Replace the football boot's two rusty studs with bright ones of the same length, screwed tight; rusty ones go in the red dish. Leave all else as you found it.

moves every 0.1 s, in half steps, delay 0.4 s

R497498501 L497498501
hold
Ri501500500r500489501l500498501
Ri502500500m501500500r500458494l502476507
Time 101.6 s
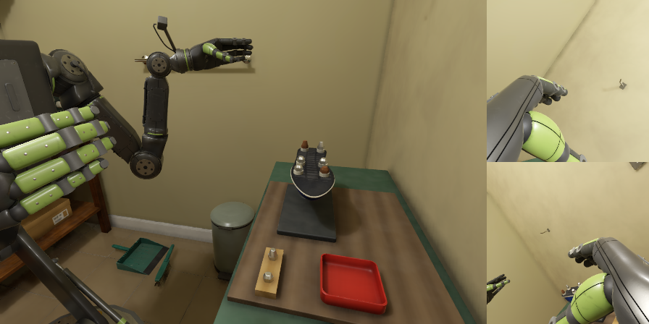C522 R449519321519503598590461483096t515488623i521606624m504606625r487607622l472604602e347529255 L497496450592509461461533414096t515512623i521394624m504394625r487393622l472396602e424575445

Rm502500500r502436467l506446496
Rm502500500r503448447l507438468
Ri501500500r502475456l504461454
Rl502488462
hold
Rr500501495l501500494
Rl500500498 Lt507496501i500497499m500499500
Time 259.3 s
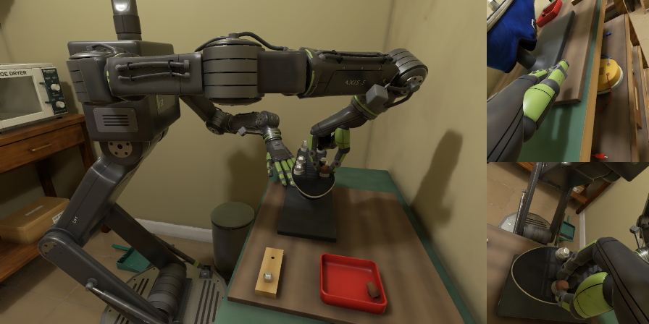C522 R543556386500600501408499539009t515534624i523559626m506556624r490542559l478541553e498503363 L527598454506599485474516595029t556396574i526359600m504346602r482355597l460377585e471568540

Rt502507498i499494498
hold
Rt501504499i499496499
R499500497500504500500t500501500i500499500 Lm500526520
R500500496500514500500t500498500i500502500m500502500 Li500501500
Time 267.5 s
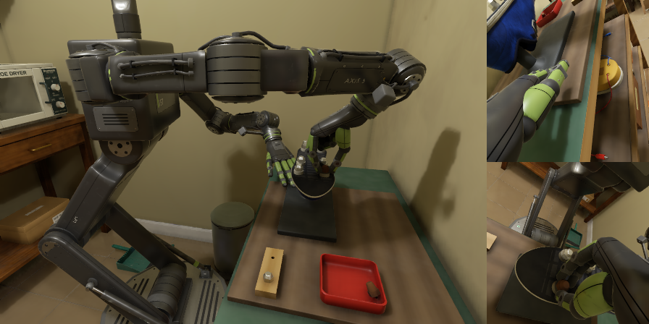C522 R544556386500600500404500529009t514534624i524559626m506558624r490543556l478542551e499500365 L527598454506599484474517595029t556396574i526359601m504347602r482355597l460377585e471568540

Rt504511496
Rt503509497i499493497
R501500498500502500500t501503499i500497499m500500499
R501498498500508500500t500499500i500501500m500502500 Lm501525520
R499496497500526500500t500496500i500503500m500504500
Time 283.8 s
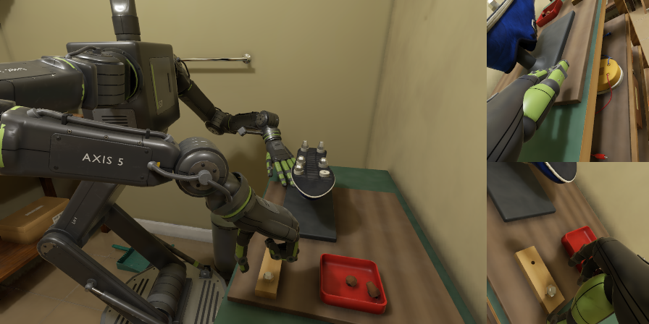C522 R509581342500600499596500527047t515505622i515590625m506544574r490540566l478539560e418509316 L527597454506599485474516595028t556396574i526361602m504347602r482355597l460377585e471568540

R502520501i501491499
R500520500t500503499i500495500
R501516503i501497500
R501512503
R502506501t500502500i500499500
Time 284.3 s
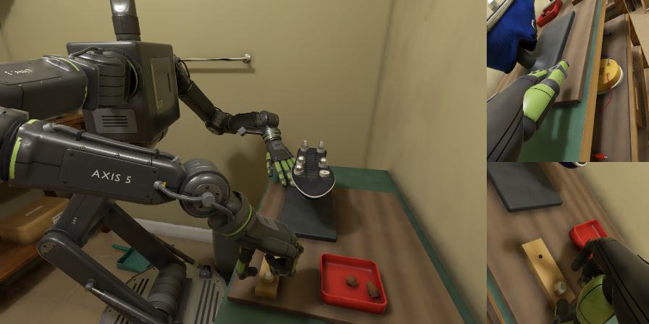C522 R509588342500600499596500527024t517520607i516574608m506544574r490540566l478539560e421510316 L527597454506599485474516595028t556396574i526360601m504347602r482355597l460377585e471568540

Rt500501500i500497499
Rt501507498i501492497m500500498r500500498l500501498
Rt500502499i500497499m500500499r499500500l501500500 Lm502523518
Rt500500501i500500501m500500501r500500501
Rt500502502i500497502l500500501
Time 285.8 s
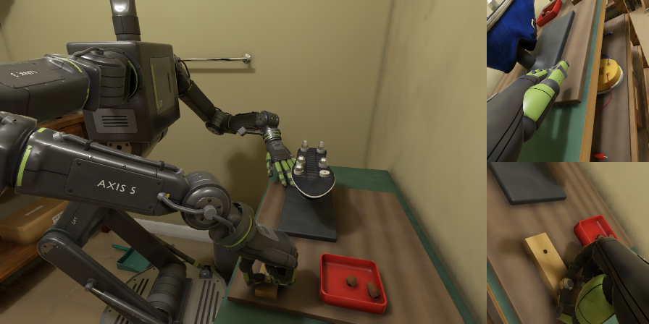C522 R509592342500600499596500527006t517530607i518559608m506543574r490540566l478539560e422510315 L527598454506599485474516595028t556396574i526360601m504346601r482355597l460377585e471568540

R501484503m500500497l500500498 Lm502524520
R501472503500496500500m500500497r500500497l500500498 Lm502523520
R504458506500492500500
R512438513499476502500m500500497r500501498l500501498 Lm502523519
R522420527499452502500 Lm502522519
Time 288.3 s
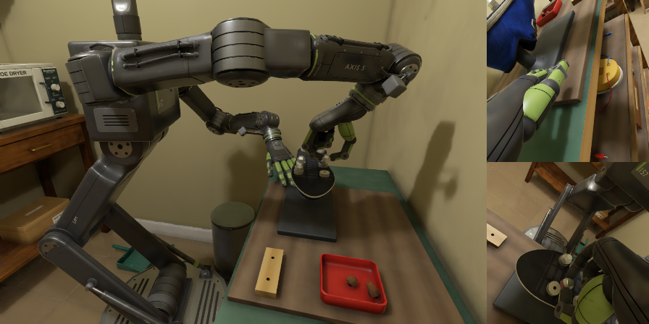C522 R544554387500600500403500524005t518532606i518560608m506544565r490542558l478541552e499499366 L527598454506599485474516595029t556396574i526359600m504346601r482355597l460377585e471568540

Li501497496
Lm501525521
hold
R497498497
hold
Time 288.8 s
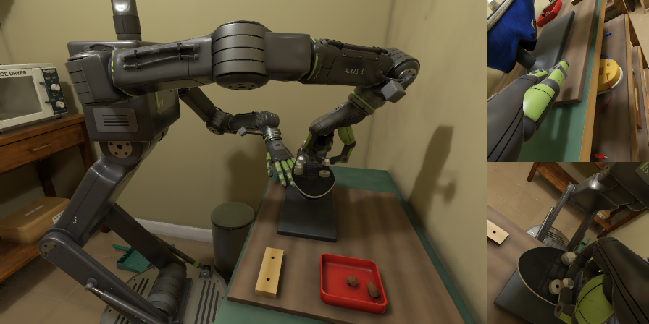C522 R544555387500600500403500524005t518532606i518560608m506544565r490542558l478541552e499499366 L527598454506599485474516595027t556396574i526362603m504346601r482355597l460377585e471568540

Li500497496
hold
hold
R498506499
R499514497499500502500 Lm500526521
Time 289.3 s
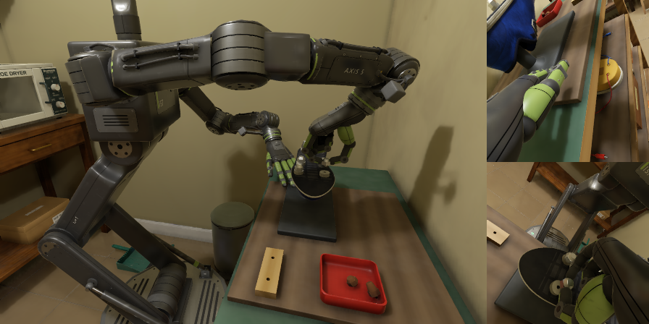C522 R543555387500600500403500524005t518532606i518560608m506544565r490542558l478541552e499499365 L527598454506599485474516595029t556396574i526360601m505346602r482355597l460377585e471568540

R499514497
R500510500
R500506500
R499504502
R497502501
R497502501
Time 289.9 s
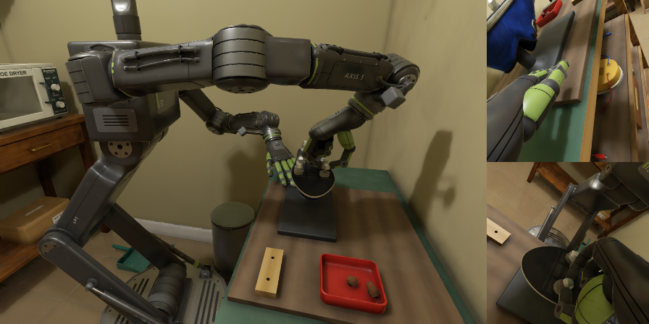C522 R543558386499600499403499524005t518532606i518560608m506544565r490542558l478541552e499501366 L527597454506599485474516595028t556396574i526360601m504346602r482355597l460377585e471568540

R497502501
R497502501
R498502499
R498504499
Lm501526520
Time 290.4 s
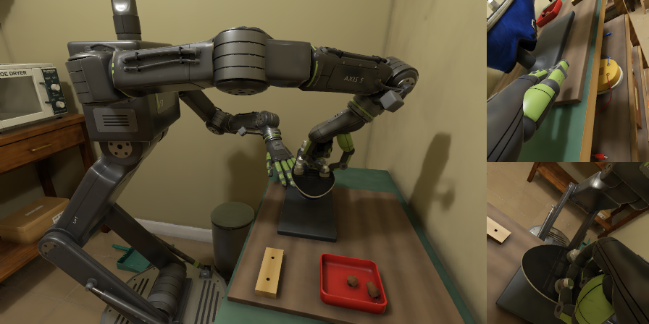C522 R543559387499600499403499524005t518532606i518560608m506544565r490542558l478541552e499502366 L527598454506599485474516595029t556396574i526360601m504346602r482355597l460377585e471568540

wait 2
R498502499500512500500
R498502499500526500500
R501502498501548498500e488498470
R501502498501570498500 Lm500525520
R501500498500592500500
R501500496500608500500e443492411
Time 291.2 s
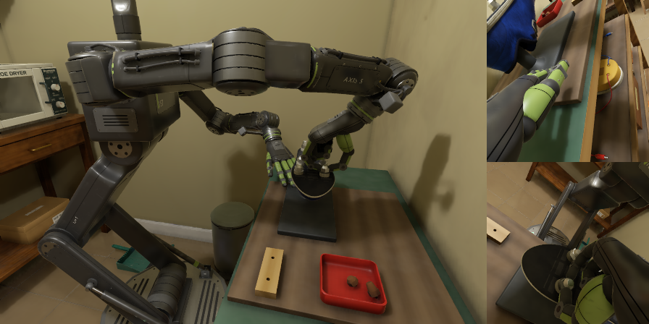C522 R543560387499600500405499530005t518532606i518560608m506544565r490542558l478541552e499502364 L527597454506599485474516595028t556396574i526359601m505347602r482355597l460377585e471568540

R501500496500614500500
R500500496501614498500e422484410
R500500496501616498500
R500500496503612499500e420476434
R499500497503600499500 Lm501525521
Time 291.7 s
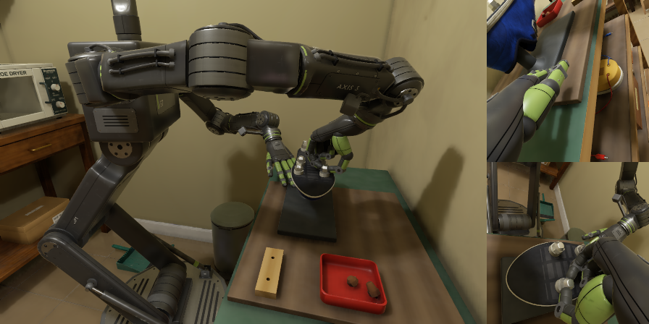C522 R544560386500600499454501589005t518533606i518560608m506544565r490542558l478541552e487500345 L527597454506599485474516595028t556396574i526359601m504347602r482355597l460377585e471568540

R497500497503584499500e455460477
R498500499503576499500
R498500499500566500500 Lm501525521
R498500499500558500500
R498500499500556500500t500501499i501494497r500501499e496462511 Lm501525520
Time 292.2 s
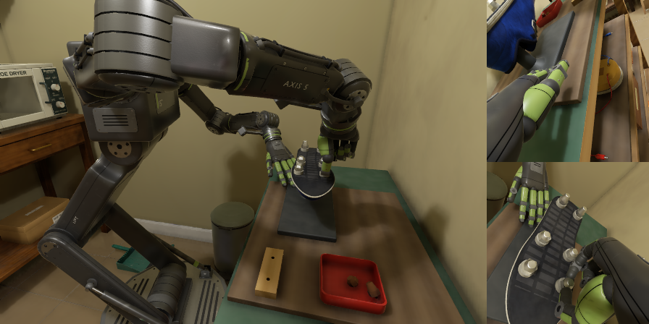C522 R544560386499600499550501587005t518533606i518560608m506544565r490542558l478541552e469492330 L527597454506599485474516595029t556396574i526359601m504347602r482355597l460377585e471568540

R496500500500554500500e499488504 Lm501524520
R496502500499558502500e503512497
R496502500500566500500e510532495 Lm500525520
R496500500500570500500e520542499 Lm500524520
R496500500500580500500e533536510
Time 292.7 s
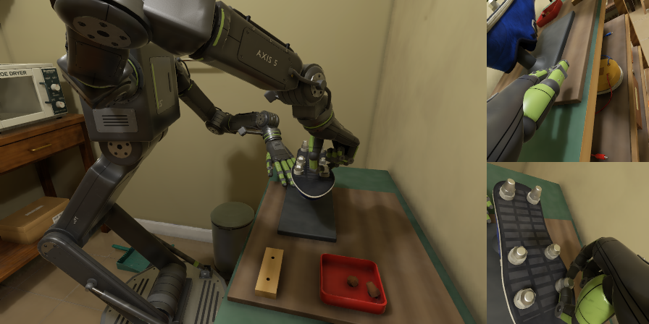C522 R544560385500600499590500545005t518533606i518560608m506544565r490542558l478541552e466482332 L527597454506599485474516595029t556396574i526359601m505347602r482355597l460377585e471568540

R496502500499598502500 Li500501500
R496502500499610502500 Li500497496m501524519
R497502501500614500500
R497502503500614500500e571496579
R497502503499614502500e564492586
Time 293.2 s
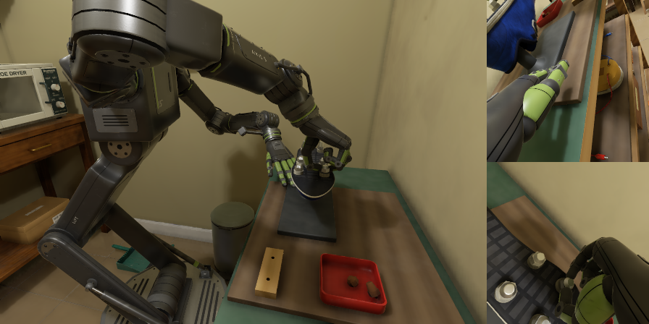C522 R543560385500600500598500478005t518533606i518560608m506544565r490542557l478541552e474489335 L527597454506599485474516595028t556396574i526359601m504347602r482355597l460377585e471568540

R497500503499614502500
R497500503499614502500e547516570
R497502503501614503500e538508570 Li500501500
R497502503501614503500e531502567
R499500504501598503500e522506551 Li501497496
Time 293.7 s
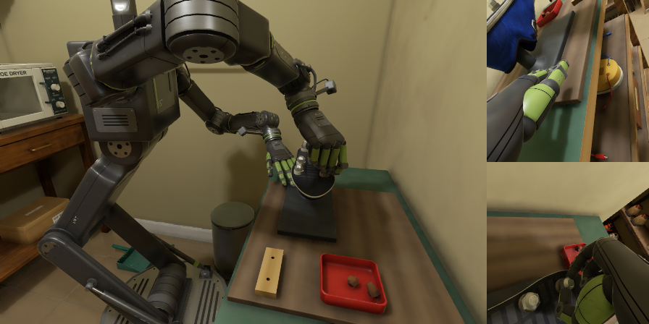C522 R543560385501600500529499404005t518532606i518560608m506544565r490542557l478541552e491488355 L527597454506599485474516595029t556396574i526359600m504347602r482355597l460377585e471568540

R499500502502572501500
R499500502502542501500 Lm500525520
hold
hold
Rt500501499i501496498 Li500497496
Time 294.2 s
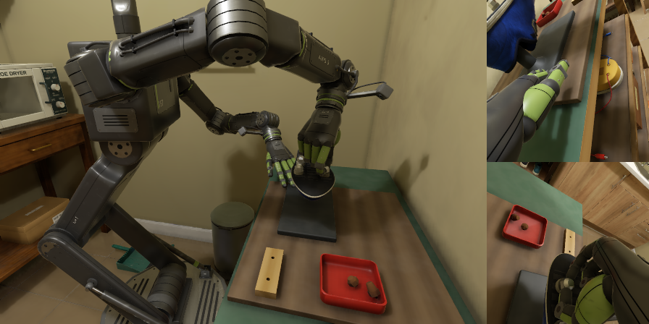C522 R543560386499600499436499423005t518532606i518560608m506544565r490542557l478541552e499491369 L527598454506599485474516595028t556396574i526361603m505346602r482355597l460377585e471568540

R500498500500492500500t500501500i500498500
R500496500500474500500t500499500i500501500
R500494500500452500500t500496501i500503500 Lm500524520
R499490497500422500500t500494501i500505499e482466479
R500488496500398500500t499495500i499506499m500499504r500498503l500498502e471454464
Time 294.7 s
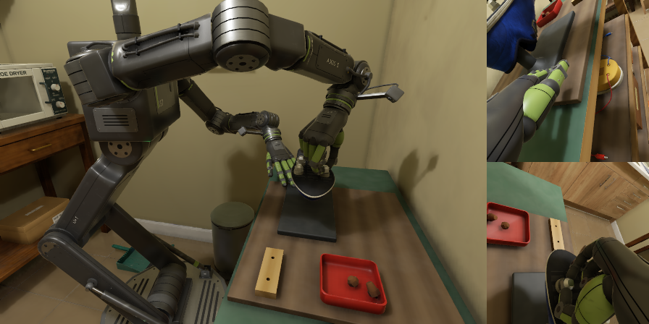C522 R543560386499600499427499431005t518532606i518560608m506544565r490542557l478541552e499492370 L527597454506599485474516595028t556396574i527360601m504347602r482355597l460377585e471568540

R500490496500388500500t499498499m500500506r500497504l501498503e463460450
R499496497500384500500i499502500m500500506r500499507l501498503e458470440
R499498497500384500500t500501500m500500506r500500505l501500505
R499498497502386501500l500501503e444508414
R501500498500386500500r500500502l500500503
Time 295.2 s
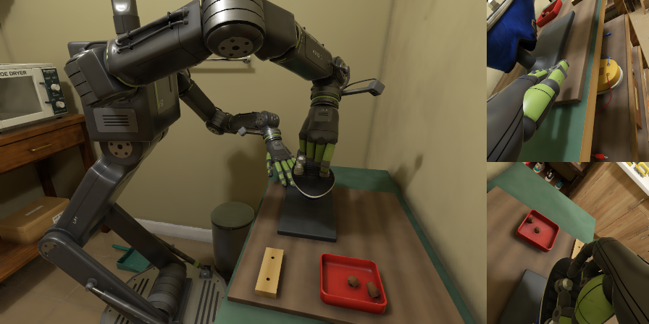C522 R543558386499600499488499401014t518526607i518566607m506544567r490541559l478540553e493483362 L527598454506599485474516595029t556396574i526359601m504346601r482355597l460377585e471568540

R503498499500386500500m500500501 Lm501525521
R501498498500390500500r500500501
R501500498500398500500e437522440
R503500499501410498500
R504498500503424499500 Lm501525520
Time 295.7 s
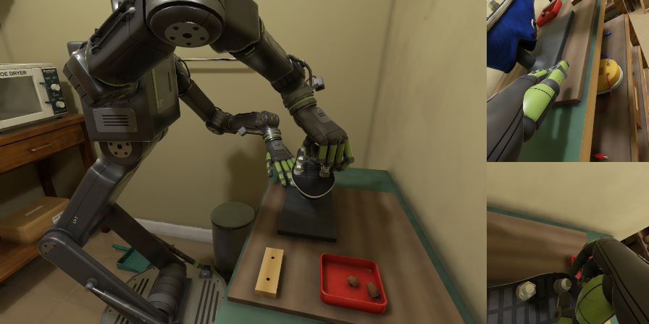C522 R543558385499600499583500444013t517527607i517567608m506544574r490540565l479539559e477484339 L527598454506599485474516595029t556396574i526359601m504346601r482355597l460377585e471568540

R503498499502430501500
R504498500500432500500
R504498501500434500500e498538489
R502500501500436500500e507556492
R502500501500436500500e510562495
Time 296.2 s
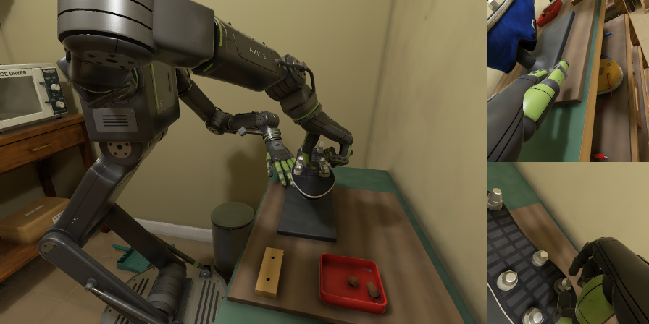C522 R543558385500600499596501527013t517527607i517567608m506544574r490540566l479539559e465489329 L527597454506599485474516595029t556396574i526359601m504347602r482355597l460377585e471568540

R501500503500426500500e523562506
R499500502498414499500
R501500503498404499500
R500498504500394500500
R500498506500388500500
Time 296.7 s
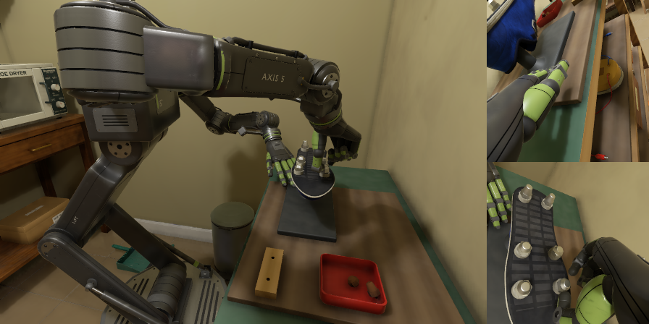C522 R544558385499600500563501578013t517527607i517567608m506544574r490540566l479539559e468503328 L527597454506599485474516595028t556396574i526359601m504347602r482355597l460377585e471567540

R498498506500384500500e582500585 Le512500490
R498500506500382500500
R499504504498384499500 Lm500524519
R497508501496392499500e550494589
R496508499496412499500e533480566 Li500501500
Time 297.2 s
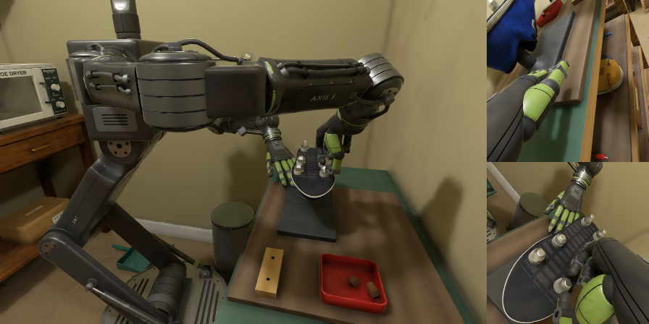C522 R544558386499600500471500596013t517527607i517567608m506544574r490540566l479539559e487508344 L527597454506599485474516595028t556396574i526359601m505347602r482355597l460377585e471567540

R496504499498440499500e520470544 Li500497496m500524520
R499500497498470499500
hold
hold
Rt500502500i500498500
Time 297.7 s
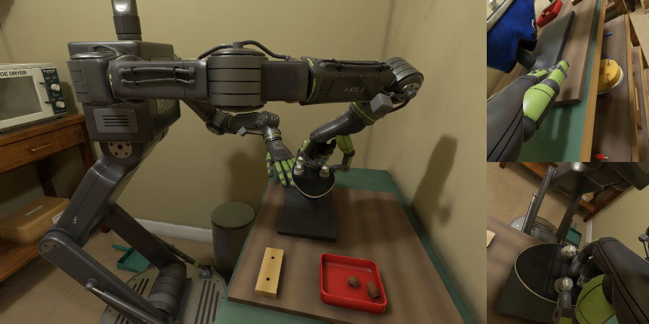C522 R543560387499600501405499532013t517527607i517567608m506544574r490540566l479539559e499505364 L527598454506599485474516595028t556396574i526361602m504347602r482355597l460377585e471568540

R498498499498502499500t500505500i500495500
Li500501500
R500498500500504500500i501495500
R500498500500514500500t500501500i500496500 Li501497496
R500500500500526500500t500499499i500498499
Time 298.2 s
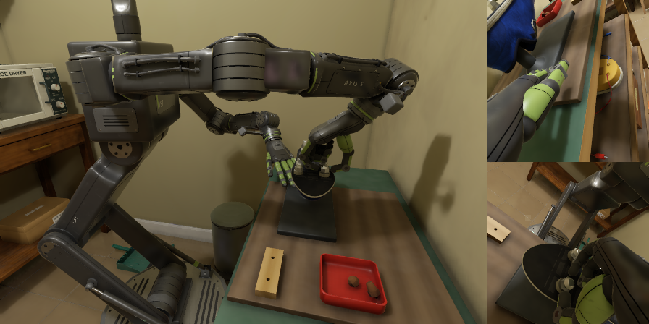C522 R543560387499600500403499525011t517529607i517565608m506544574r490540566l479539559e499504364 L527598454506599485474516595029t556396574i526359600m504346601r482355597l460377585e471568540

R501500498500548500500t501502497i501496497m500500498r500500498l500501498 Lm500525521
R501500498500570500500t501506496i501493496m500500497r500500497l501500497
R501498498501590498500m500500497l501501497e459500425
R501498496501606498500t501508497i502491496m500500497r500500497l501501498 Li500497496
R500498496503612499500m500500497r500500497l501500498e430490406 Lm501526521
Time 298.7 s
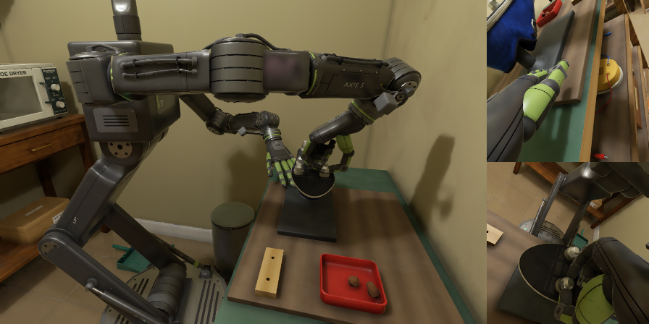C522 R544560387499600499411500545006t517531606i518561607m506544574r490540566l479539559e497505361 L527598454506599485474516595029t556396574i527360601m504346601r482355597l460377585e471568540

R500498496503614499500i502490496m500500497l500500498
R498498495500612500500m500500497r500500497l500500498
R498498495500608500500m500500497l500500498e427478439
R497500497503594499500m500500497r500501497l500501498
R496498499503580499500
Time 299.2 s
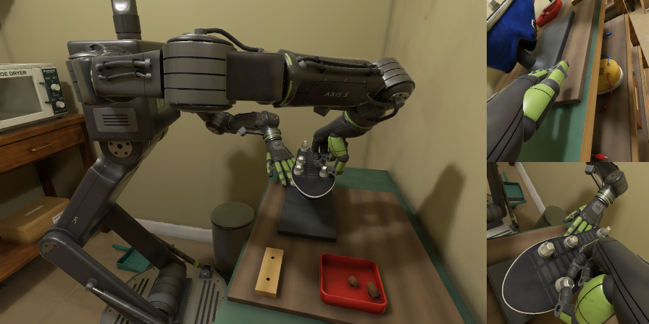C522 R544560386500600499487501599004t518533605i519561608m506544568r490540561l479540555e482504339 L527598454506599484474517595029t556396574i526360601m504346602r482355597l460377585e471568540

R496500499500574500500t499507497i501491495m500501497r500501498l500501498e466462483
R496500499500570500500t499506497r500501498
R496500499500566500500l500501499 Lm500525521
R496500499500564500500t500505498i502492496r499501499e492494497
R496500500498568499500r499502499e500520496
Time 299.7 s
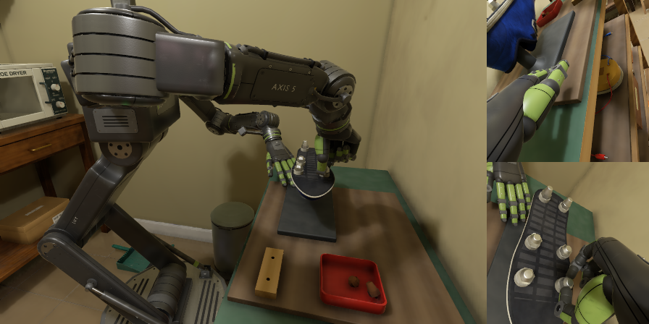C522 R544560385499600500561501579004t518533606i518561608m506544565r490541558l479541552e469499329 L527597454506599485474516595028t556396574i526359601m505347602r482355597l460377585e471568540

R496500500498576499500e512524502
R496500500500582500500 Lm500525520
R496502500500590500500 Lm500524520
R497502501497602501500e563486549
R497500503497610501500
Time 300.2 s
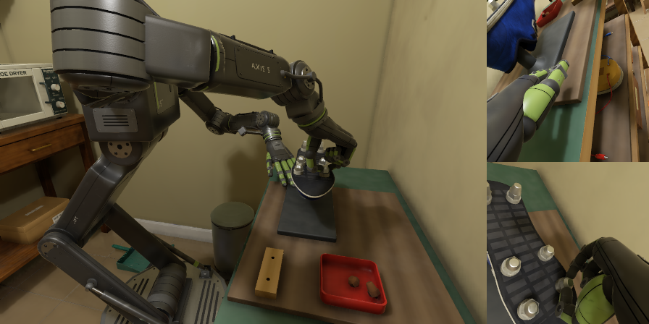C522 R544560385500600500598501519005t518533606i519561608m506545563r490543556l478542551e466496328 L527597454506599485474516595028t556396574i526359601m504347602r482355597l460377585e471568540

R497500503497614501500e576488573
R497502503499614502500 Lm501524519
R499500504497612501500e565504579
R499502504497614501500e556488585
R499502504499614502500e545470587
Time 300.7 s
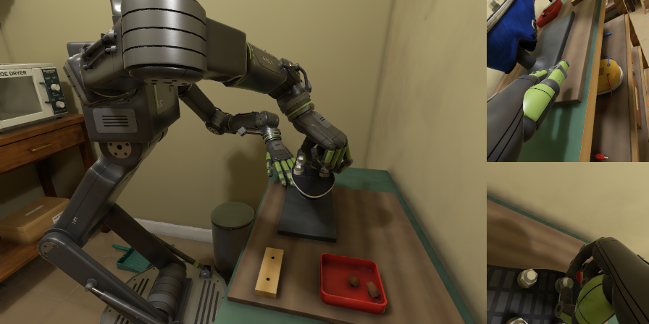C522 R543560385500600500571500430005t518533606i519560608m506545563r490543556l478542551e482494341 L527597454506599485474516595028t556396574i526359601m504347602r482355597l460377585e471568540

R499502502499612502500e536474581
R499502502499612502500e529490571
R501500503499596502500e521502553
R502500501500568500500
R500500500502538501500
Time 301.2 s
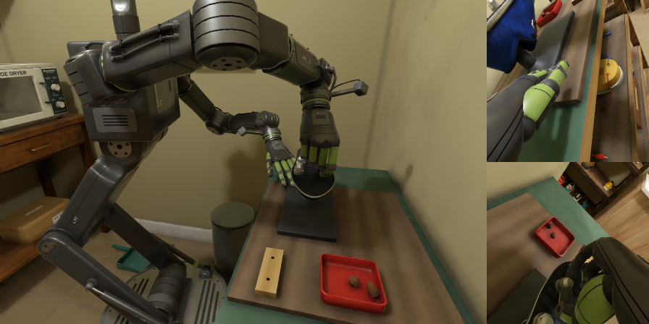C522 R542560386500600500484500401005t518533606i519560608m506545563r490543556l478542551e494491358 L527598454506599485474516595029t556396574i526359601m504346602r482355597l460377585e471568539

R500500500502514501500
hold
Li500501500
Rt501505498 Li500497496
Rt500502499i500496498
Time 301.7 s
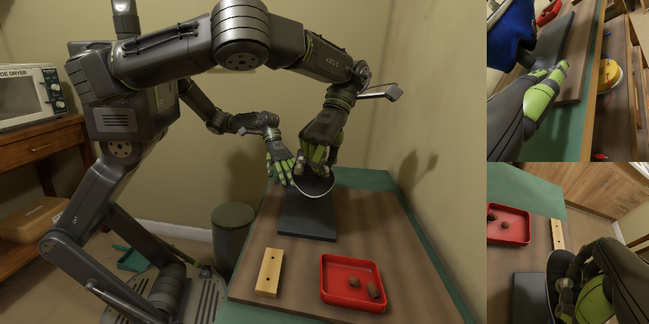C522 R543560386499600500427499432005t517533606i519560608m506545563r490543556l478542551e499491370 L527598454506599485474516595029t556396574i526359601m504346602r482355597l460377585e471568539

R500500500500496500500t500499500i500501500
R500498500500482500500t500497500i500502500
R499496497500462500500t500495501i500504500
R499492497500434500500t499495501i499506500m500499503r500498502l500499502e485468484 Li500501500m500525520
R499488497500406500500t500497500m500499507r500499504l500499503e476458472 Li501497496
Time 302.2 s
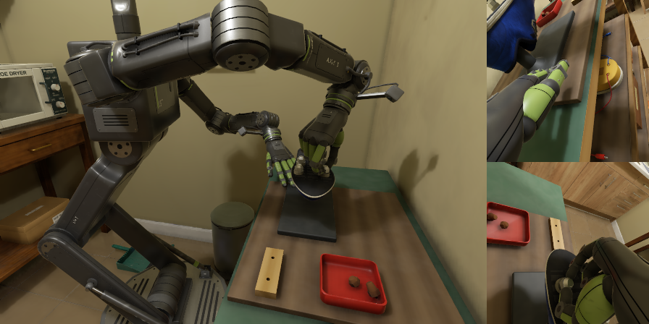C522 R543560386500600500428499431005t518532606i518561608m506545563r490543556l478542551e499491370 L527598454506599485474516595029t556396574i526359601m504346602r482355597l460377585e471568540

R497488497500390500500i499502500m500498507r500498507l501498506e467460456
R498494495500386500500m500500506l500499504e461468443
R500498496500386500500m500500505r500500504
R501500498500384500500r500500502l500500502 Li500501500
R500500500500384500500r500500502e440518410
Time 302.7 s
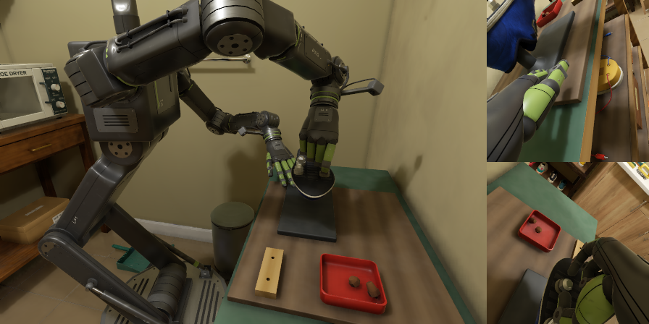C522 R543558386500600500490500401013t517527606i518567608m506543569r490542560l478541554e494483363 L527598454506599485474516595028t556396574i526360601m504347602r482355597l460377585e471568540

R501498498500384500500m500500501 Li500497496
R501498498500390500500r500500502l501500501
R503498499501396498500e434518437
R503498499501404498500r500499501l501500501 Lm501524520
R503498499500418500500l500499501
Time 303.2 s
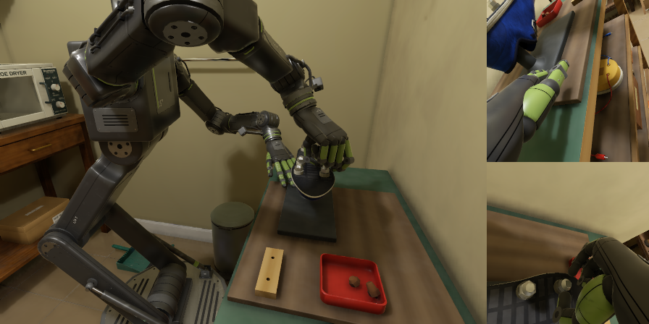C522 R543558385499600500578500437013t517527606i517567608m506543573r490541564l478540558e482482346 L527597454506599485474516595027t556396574i526362604m504347602r482355597l460377585e471568540

R504500500500428500500
R504500501502432501500
R504498501500434500500e494532487
R502498501501436498500l501500500e499552487
R502500501500434500500e507562492
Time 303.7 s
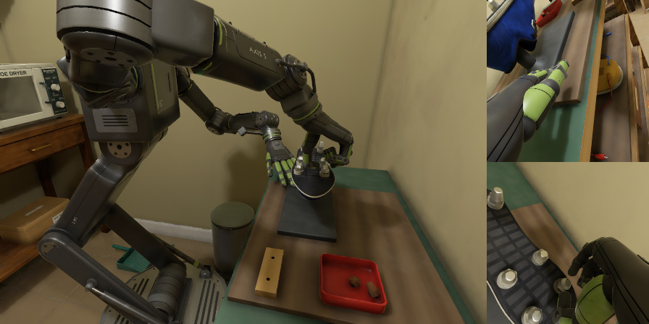C522 R543558385500600499596501528013t517527606i517567608m506543574r490540566l478539559e466489329 L527597454506599485474516595029t556396574i526360601m504346602r482355597l460377585e471568540

R500500500500430500500e520562503
R501498503498420499500
R501500503498410499500
R500498504500398500500
R500500506500390500500
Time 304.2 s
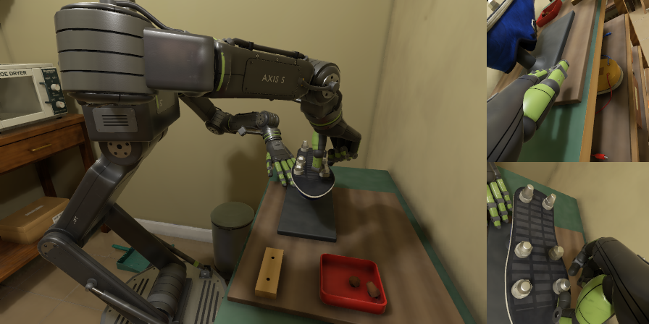C522 R544558385499600500561501579013t517527606i517567608m506543574r490540566l479539559e467502327 L527597454506599485474516595029t556396574i526359601m504346602r482355597l460377585e471568540

R498500506500384500500
R499500504498382499500e579502593
R499502504498384499500
R497508503498384499500
R496510500497402501500e542490577 Lm500525521e512500491
